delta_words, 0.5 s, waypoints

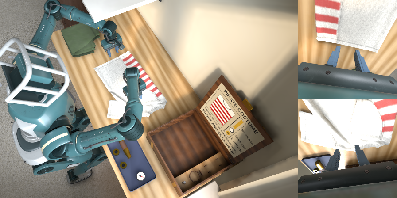R -5 1186 575, 10 98 -15, 84 -1 54, 41. L -147 1189 877, 1 100 1, -84 2 -54, 39. Base. Camera 1284, 5 90 44, 100 -5 0

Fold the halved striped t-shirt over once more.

R left 116 down 48 near 30 tipaway 7 tipleft 5 close 6 L left 80 down 45 near 51 tipnear 1 close 3
